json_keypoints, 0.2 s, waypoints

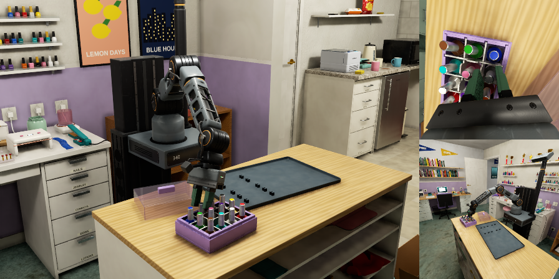R 613 -276 85, 16 -40 -90, -93 -38 0, 26. Base. Camera 1461 -971 622, -72 62 -30, 65 76 0
{"arm": {"points": [593.9, -228.4, 193.3, 634.7, -267.4, 84.9, 591.9, -284.8, 85.0]}, "base": [0.0, 0.0, 0.000]}

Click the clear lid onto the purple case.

{"arm": {"points": [593.9, -228.5, 200.3, 634.7, -267.4, 91.9, 592.0, -284.9, 91.9]}, "base": [0.1, 0.0, 0.000]}
